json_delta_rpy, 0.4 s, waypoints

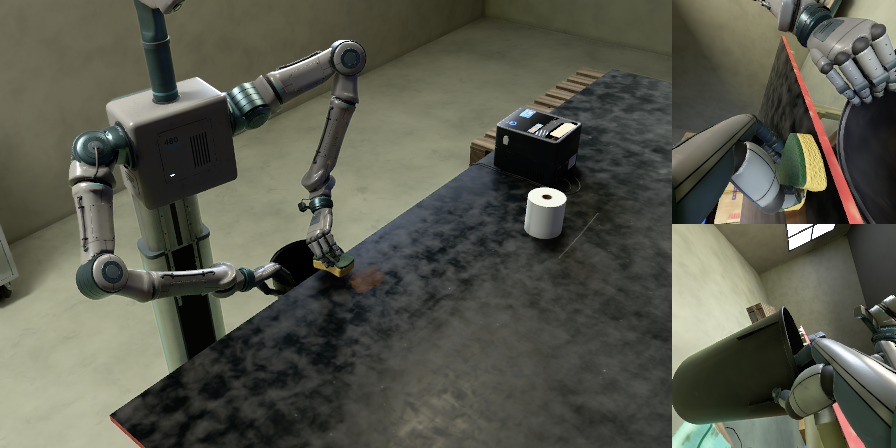R 236 163 703, 29 49 -82, -46 82 33, 0, tips 16 41 121, 21 60 122, 4 52 121, -12 54 119, -28 64 107. L 337 262 824, 54 16 -82, -46 88 -13, 36, tips 14 -14 123, 21 -64 123, 4 -65 124, -12 -55 120, -28 -57 107. Camera 1650 -589 1990, -69 46 -56, 58 81 -5

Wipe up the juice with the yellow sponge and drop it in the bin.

{"right": {"position": {"x": -0.6, "y": -0.4, "z": 1.4}, "rotation": {"roll": 0.9, "pitch": -0.4, "yaw": 0.5}, "thumb": {"thumb_x": 0.9, "thumb_y": 30.1, "thumb_z": -17.0}, "index": {"index_x": -0.3, "index_y": -5.4, "index_z": -1.4}, "middle": {"middle_x": 0.8, "middle_y": -14.9, "middle_z": -9.8}, "ring": {"ring_x": 1.2, "ring_y": -8.9, "ring_z": -3.9}}, "left": {"position": {"x": -76.1, "y": 8.5, "z": 1.4}, "rotation": {"roll": -1.8, "pitch": 3.1, "yaw": -10.7}, "grip": 0.22, "thumb": {"thumb_x": 0.6, "thumb_y": -11.6, "thumb_z": -1.2}, "index": {"index_x": -0.1, "index_y": 4.9, "index_z": -1.1}, "middle": {"middle_x": -0.4, "middle_y": 6.1, "middle_z": -2.8}, "little": {"little_x": 0.0, "little_y": 0.1, "little_z": 0.2}}}
